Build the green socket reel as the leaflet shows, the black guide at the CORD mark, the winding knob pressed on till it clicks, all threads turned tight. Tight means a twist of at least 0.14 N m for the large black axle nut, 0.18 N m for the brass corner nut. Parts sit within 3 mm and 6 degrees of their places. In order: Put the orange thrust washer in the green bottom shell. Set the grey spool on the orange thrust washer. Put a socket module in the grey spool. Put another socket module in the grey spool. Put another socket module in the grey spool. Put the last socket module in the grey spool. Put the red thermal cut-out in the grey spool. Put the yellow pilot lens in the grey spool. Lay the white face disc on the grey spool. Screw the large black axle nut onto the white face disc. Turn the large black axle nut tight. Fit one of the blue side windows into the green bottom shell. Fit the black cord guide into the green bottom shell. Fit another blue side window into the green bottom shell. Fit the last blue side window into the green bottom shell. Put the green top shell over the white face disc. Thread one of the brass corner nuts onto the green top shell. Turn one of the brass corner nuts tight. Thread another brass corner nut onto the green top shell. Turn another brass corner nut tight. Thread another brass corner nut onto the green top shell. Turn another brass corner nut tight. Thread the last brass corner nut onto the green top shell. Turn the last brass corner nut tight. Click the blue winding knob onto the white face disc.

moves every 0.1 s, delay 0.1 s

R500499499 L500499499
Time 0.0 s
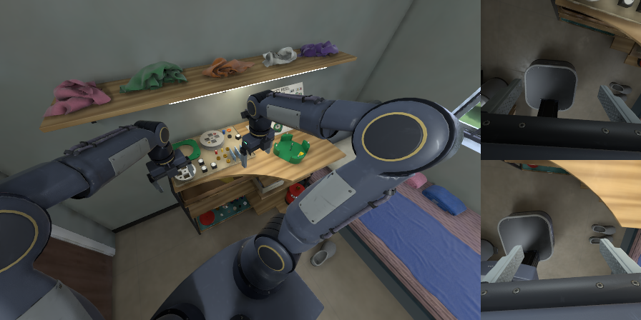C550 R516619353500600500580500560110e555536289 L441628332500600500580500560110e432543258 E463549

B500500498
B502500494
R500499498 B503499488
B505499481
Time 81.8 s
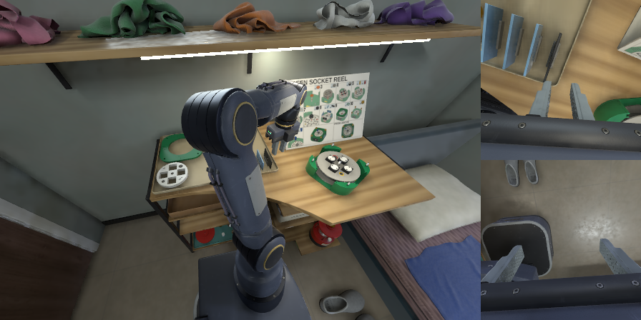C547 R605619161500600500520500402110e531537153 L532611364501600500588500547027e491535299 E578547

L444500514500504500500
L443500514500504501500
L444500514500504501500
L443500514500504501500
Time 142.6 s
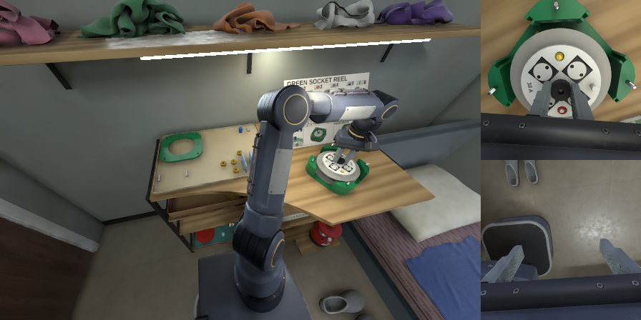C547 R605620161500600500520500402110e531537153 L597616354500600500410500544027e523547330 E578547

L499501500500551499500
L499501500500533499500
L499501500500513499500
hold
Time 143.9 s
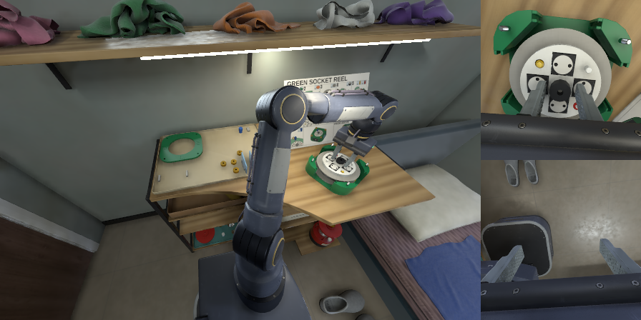C547 R605620161500600500520500402110e531537152 L597616354500600500426500567042e523547330 E578547

L499498499500446500500
L499498500500445500500
L500498500500446500500
L500499500500445499500e501499498
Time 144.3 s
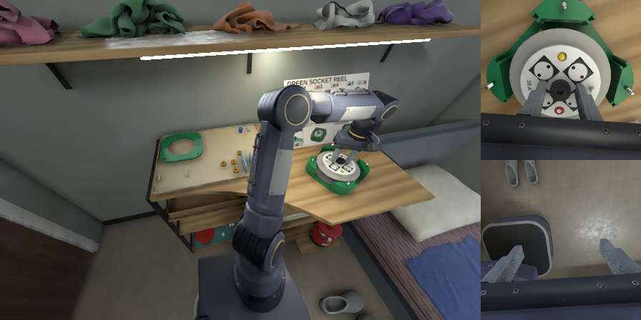C547 R605620161500600500520500402110e531537153 L597616354500600500400500507042e524546328 E578547

L499499500500446499500
L498499500500445500500
L499499499499446500500
L499500499499446500500
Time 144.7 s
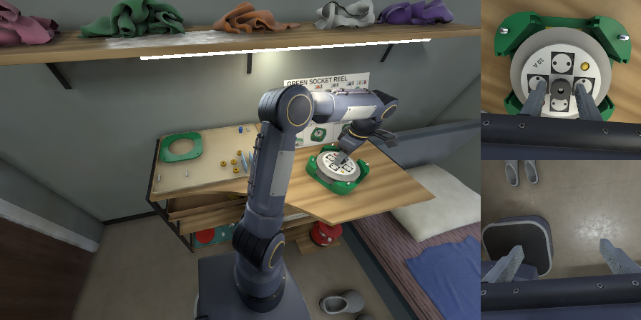C547 R605619161500600500520500402110e531537153 L597615354500600500432500426042e525544326 E578547

L499500500500447500500
L500499500500447500500
L500499500499445500500
L499499500499444500500
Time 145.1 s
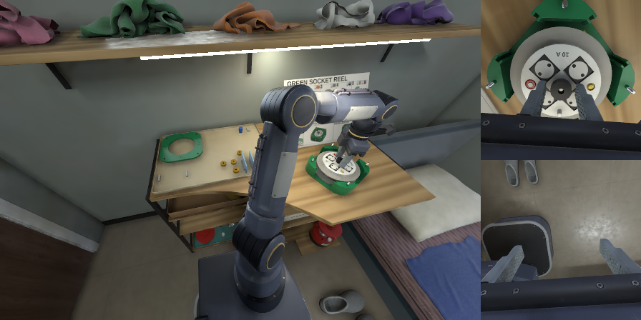C547 R605619161500600500520500402110e531537153 L597616354500600500503500400042e526543325 E578547

L499499499500445500500
L499499499500445500500
L499500500500445500500
L499500500500445500500
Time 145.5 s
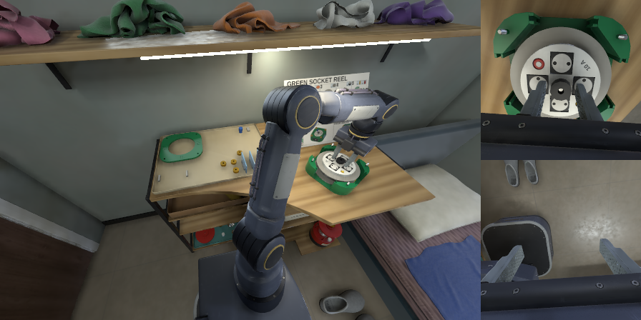C547 R605619161500600500520500402110e531537153 L597616354500600500573500432042e526543323 E578547

L499499500500446500500
L499499500499446500500e500499499
L499499500499446500500
L499499499500446500500
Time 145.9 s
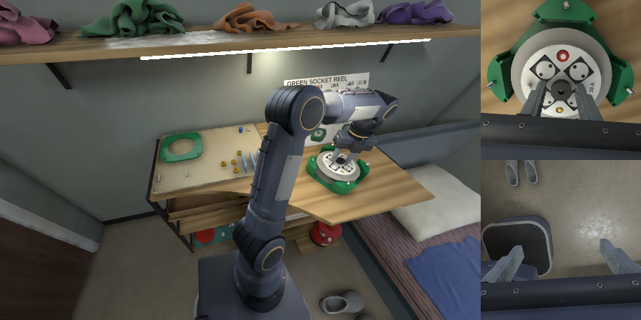C547 R605620161500600500520500402110e531537153 L597616354500600499600500503042e527542322 E578547

L499499499500445500500
L499499500500445500500
L500500500500445500500
L500500500500446500500
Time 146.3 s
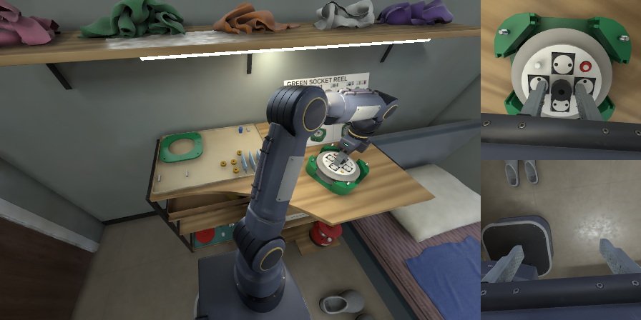C547 R605620161500600500520500402110e531537153 L597616354500600500569500573042e528542320 E578547

L499499500500449500500
L499499500500467499500
hold
hold
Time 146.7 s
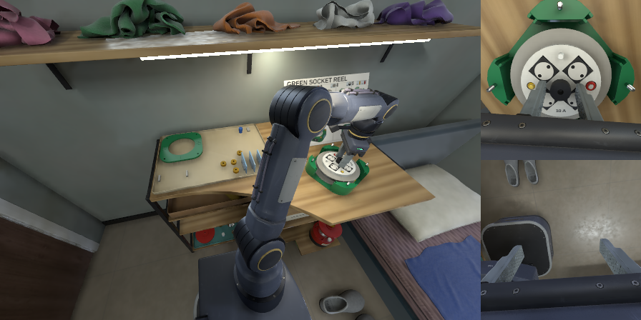C547 R605620161500600500520500402110e531537153 L597616354501600500517500599042e529541319 E578547

L499499499500500500460
L499499499500500500460
L499499500500500500460
hold
L499500500500500500469
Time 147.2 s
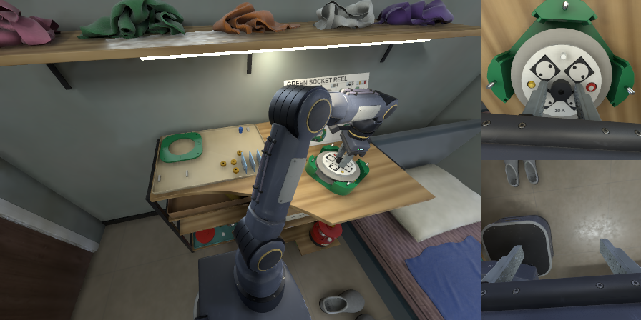C547 R605620161500600500520500402110e531537153 L597616354501600500516500599028e529541319 E578547

hold
L499500500500504500500
L499500500500522500500
L499500500501542500500
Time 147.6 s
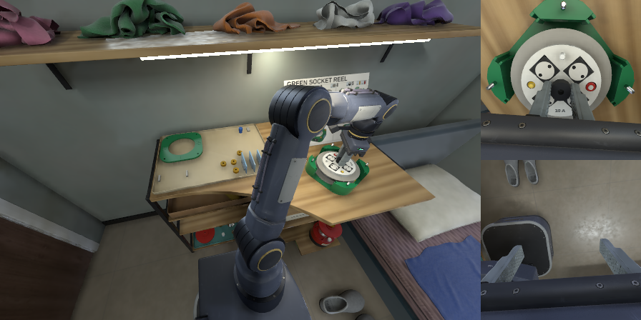C547 R605620161500600500520500402110e531537153 L597616354501600500528500596027e528541319 E578547

L499501500501552500500
L499501500500553500500
L499502500501554500500e497503507
L499502499501555500500
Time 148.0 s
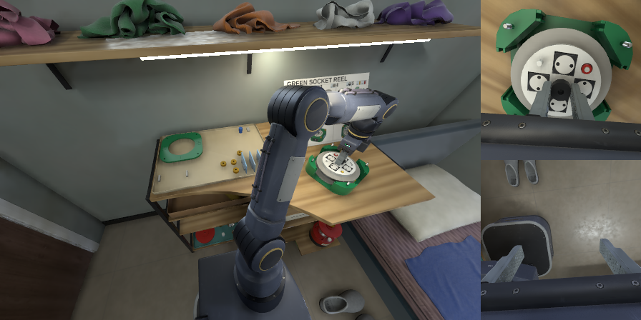C547 R605620161500600500520500402110e531537153 L597616354500600500587500550027e528542321 E578547

L499502499501554500500
L499502499501554500500
L499502499500555500500
L499502499500554500500
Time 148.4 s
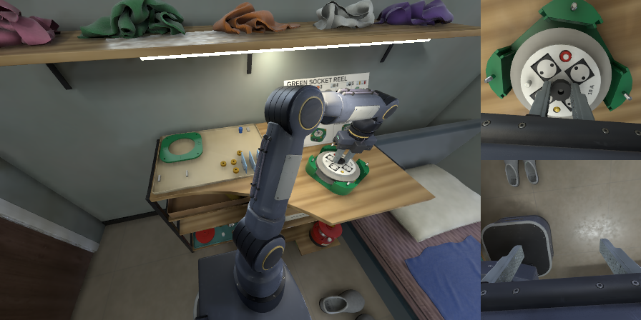C547 R605620161500600500520500402110e531537153 L597616354500600500596500474027e527543323 E578547

L499502499500554499500
L499502499500555499500
L499502499501555500500
L498502499501555500500
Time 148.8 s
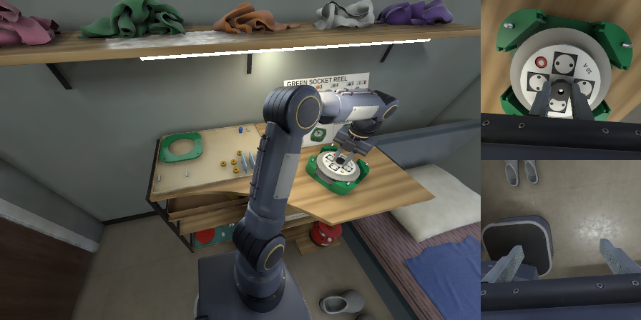C547 R605620161500600500520500402110e531537153 L597616354500600500551500414027e526543324 E578547

L498502500500555499500
L498502500500554500500
L498502500500554500500
L499502500500554500500e497504507
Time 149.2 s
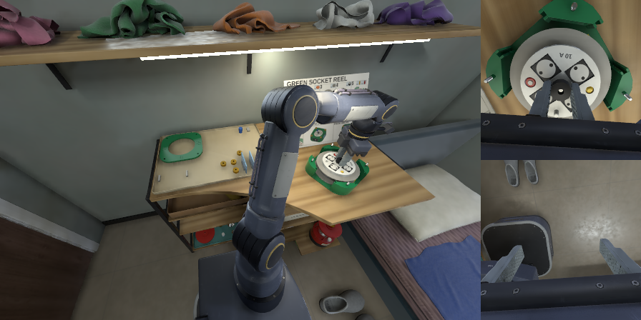C547 R605620161500600500520500402110e531537153 L597616354500600500484500401027e526544325 E578547

L499502500501555500500
L499502500501555500500
L498502500500554500500
L499502500500555500500
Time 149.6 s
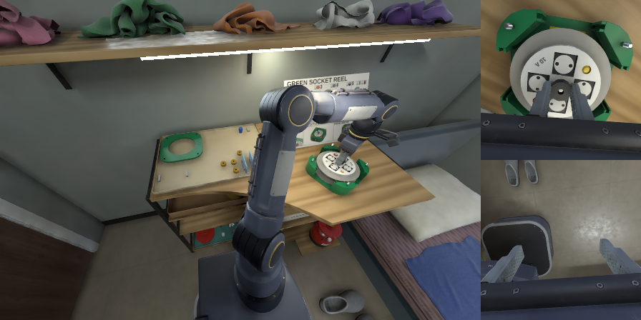C547 R605620161500600500520500402110e531537153 L597616354500600499414500450027e525545328 E578547

L499502500501554500500
L499502500501555499500
L499502500500555499500
L499502500500555500500
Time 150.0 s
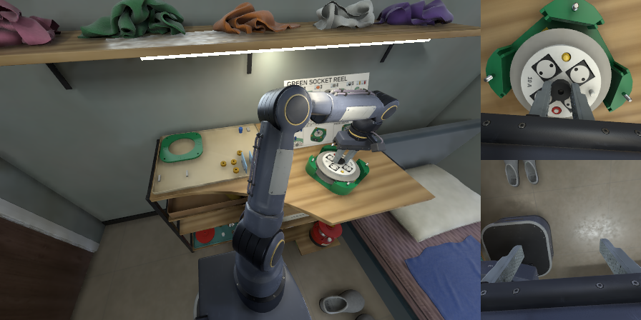C547 R605620161500600500520500402110e531537153 L597616354500600500403500524027e524546329 E578547

L499502500500555499500
L499502500500552499500e496505507
L499502500500533499500
L499502500500513499500
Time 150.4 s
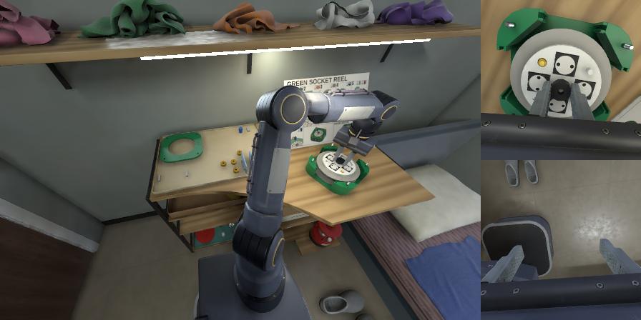C547 R605619161500600500520500402110e531537153 L597616354500600500439500579027e523548332 E578547

hold
hold
L499502500500500499515
hold
hold
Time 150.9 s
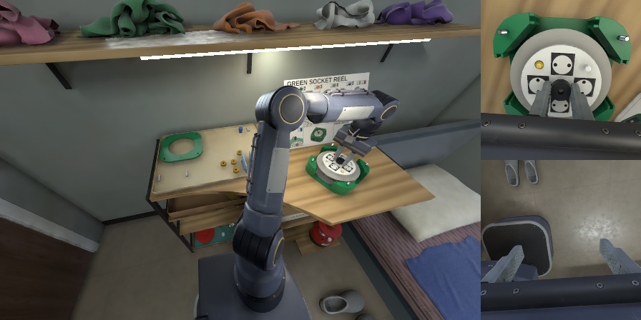C547 R605619161500600500520500402110e531537153 L597616354500600500442500581029e523547332 E578547

L499501500500499500500
hold
L500499499
L500499500500496499500
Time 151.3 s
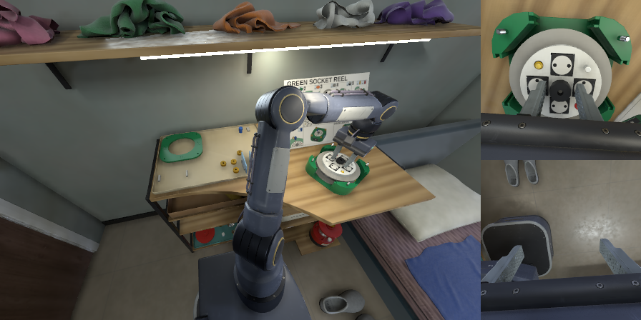C547 R605619161500600500520500402110e531537152 L597616354500600500441500581042e523548332 E578547

L499499500500478499500
L499498500500458500500
L499498499500448500500
L500498499500445500500
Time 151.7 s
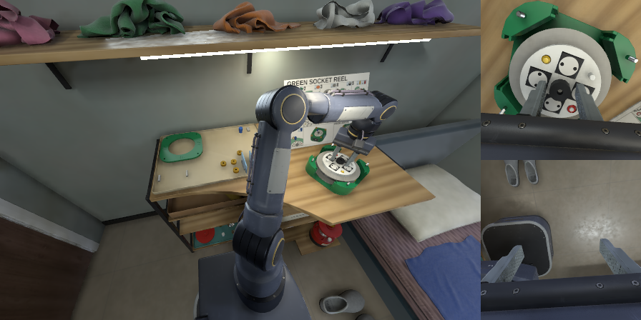C547 R605619161500600500520500402110e531537152 L597616354500600500410500544042e523546330 E578547

L499499499500444500500
L499499500500445500500
L499499500499446500500
L499499500499446500500
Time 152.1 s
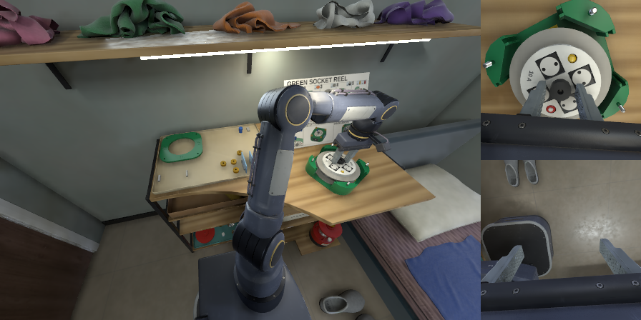C547 R605619161500600500520500402110e531537153 L597616354500600500406500467042e524545328 E578547

L499499500500445500500
L499499499500445500500
L499499499500446500500
L500500500500446500500
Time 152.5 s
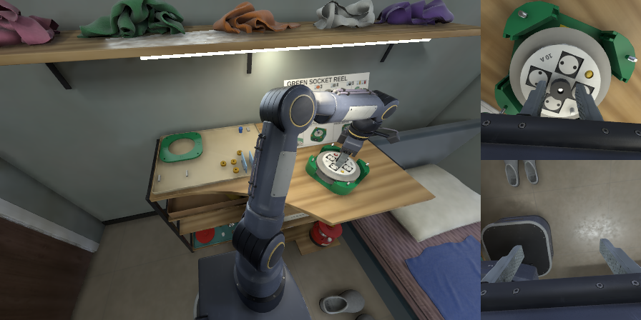C547 R605619161500600500520500402110e531537153 L597616354500600500457500410042e525544326 E578547

L500500500500446500500
L499499500499446500500e501499499
L499499500499445500500
L499499500500445500500
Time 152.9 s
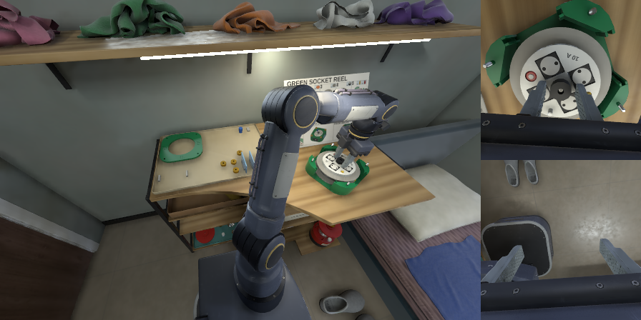C547 R605620161500600500520500402110e531537153 L597616354500600499533499406042e526543325 E578547

L500500499500445500500
L499499499500446500500
L499499500500446500500
L499499500500445500500
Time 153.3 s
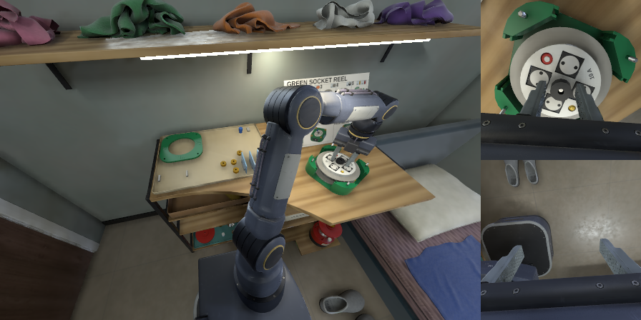C547 R605620161500600500520500402110e531537153 L597616354500600500586500449042e527543323 E578547

L499499500500445499500
L499499499500446499500
L499499499500445500500
L499500500499445500500
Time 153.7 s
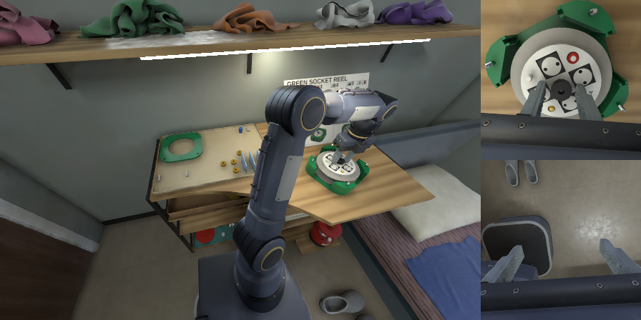C547 R605620161500600500520500402110e531537153 L597616354500600500594500534042e528542321 E578547

L500500500499445500500e501500500
L499499500500444500500
L499499500500445500500
L499499499500449500500
